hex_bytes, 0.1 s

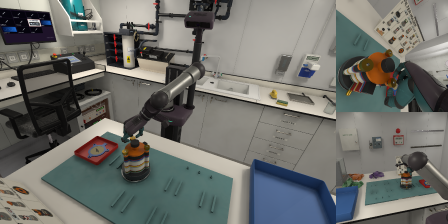R -143 497 624, -22 94 26, -75 1 -66, 20, tips 17 22 106, 17 72 107, 6 43 74, -10 40 66, -21 39 60. Base. Camera 661, 3 47 88, 100 -6 0

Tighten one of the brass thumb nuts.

7FA8058057A180A6ECCA6800800800800800800800800800800800800800800800800800800
